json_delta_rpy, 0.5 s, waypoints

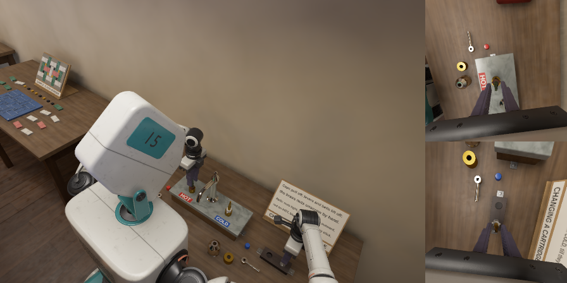R 441 -384 919, 0 0 -100, 100 7 0, 28. L 437 108 982, 0 0 -100, 100 7 0, 28. Base. Camera -149 -398 1886, 62 44 -65, 63 -77 7

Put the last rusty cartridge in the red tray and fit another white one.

{"right": {"position": {"x": 0.1, "y": -0.1, "z": 0.8}, "rotation": {"roll": -0.1, "pitch": -0.1, "yaw": 0.1}, "grip": 0.03}, "left": {"position": {"x": 0.0, "y": 0.1, "z": 0.6}, "rotation": {"roll": 0.1, "pitch": -0.1, "yaw": 0.1}, "grip": 0.00}, "base": {"forward": 0.5, "left": 0.0, "turn_left": 0.0}}
